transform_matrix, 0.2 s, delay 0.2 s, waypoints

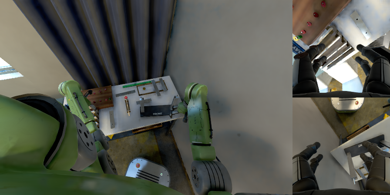R 446 -91 232, 0 0 -100, 0 100 0, 104, tips 18 -60 147, 18 60 146, -18 60 146, -18 -60 146. L 328 505 175, 0 3 -100, -21 -98 -3, 78, tips 18 46 147, 18 -48 147, -18 -48 147, -18 48 147. Base. Camera 102 25 897, 52 16 -84, 31 -95 0
right matrix: -1.000 0.000 -0.004 0.446 0.000 1.000 -0.002 -0.091 0.004 -0.002 -1.000 0.232; gripper: 0.104; thumb: 0.018 -0.060 0.147; index: 0.018 0.060 0.146; middle: -0.018 0.060 0.146; ring: -0.018 -0.060 0.146
left matrix: 0.978 -0.209 0.005 0.328 -0.209 -0.977 0.034 0.505 -0.002 -0.034 -0.999 0.175; gripper: 0.078; thumb: 0.018 0.046 0.147; index: 0.018 -0.048 0.147; middle: -0.018 -0.048 0.147; ring: -0.018 0.048 0.147
base: 0.000 0.000 0.000

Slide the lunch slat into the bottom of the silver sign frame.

right matrix: -1.000 0.000 -0.001 0.443 0.000 1.000 0.000 -0.093 0.001 0.000 -1.000 0.233
left matrix: 0.704 -0.704 0.096 0.290 -0.710 -0.697 0.098 0.539 -0.002 -0.138 -0.990 0.158; gripper: 0.054; thumb: 0.018 0.038 0.147; index: 0.018 -0.029 0.147; middle: -0.018 -0.029 0.147; ring: -0.018 0.029 0.147
